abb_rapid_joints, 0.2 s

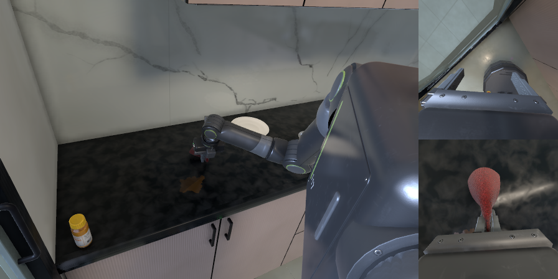R joints 5 30 97 13 -91 58, 465 -453 869, 19 -28 -94, -82 -57 0, 7. L joints 5 1 85 1 -90 1, 425 234 754, 0 0 -100, 0 -100 0, 110. Torso joints 828. Camera 227 294 1512, 24 -78 -57, -94 -34 8
T_ROB_R: MoveAbsJ [5.4,29.7,96.7,12.9,-90.5,58.2], vmax, fine, tool0;
T_ROB_R: g_MoveTo 7.4;
T_ROB_L: MoveAbsJ [5.2,1.0,85.3,1.0,-90.3,1.2], vmax, fine, tool0;
T_ROB_L: g_MoveTo 110.0;
Set_torso [828.2];

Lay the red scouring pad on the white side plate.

T_ROB_R: MoveAbsJ [3.6,37.7,98.5,20.9,-90.1,59.8], vmax, fine, tool0;
T_ROB_R: g_MoveTo 5.7;
T_ROB_L: MoveAbsJ [5.2,1.0,85.3,0.9,-90.3,1.2], vmax, fine, tool0;
